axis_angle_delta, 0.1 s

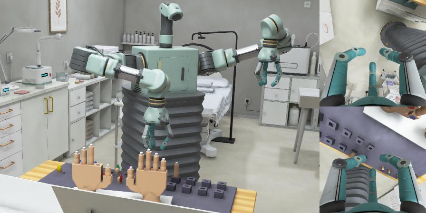R 456 -262 183, 0 0 -100, -66 -75 0, 39, tips 0 -27 146, 24 14 147, -24 14 147. L 418 280 389, 0 0 -100, 0 -100 0, 39, tips 0 27 147, 24 -14 147, -24 -14 147. Base. Camera 1746 -934 653, -86 46 -22, 46 89 4

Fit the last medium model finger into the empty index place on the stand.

right position: -1.4 6.4 -2.8; rotation: 0.00 0.03 -1.00 2.0; gripper: 3.9; thumb: 0.0 0.0 0.0; index: -0.1 0.0 0.0; middle: 0.0 0.0 -0.1
left position: 0.0 0.0 0.0; gripper: 4.0; thumb: 0.0 0.0 0.0; index: 0.0 0.0 0.0; middle: 0.0 0.0 0.0
base: 0.0 0.0 0.0
